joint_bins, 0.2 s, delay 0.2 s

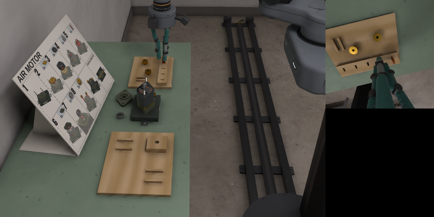R joints 34 -4 59 89 -10 38 -70, 549 -303 44, 0 0 -100, 49 -87 0, 16. Torso joints 880. Base. Camera 457 1156 874, 5 -80 -60, -100 -5 -2

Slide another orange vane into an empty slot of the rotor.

128 128 128 128 128 128 128 0 128 128 128 128
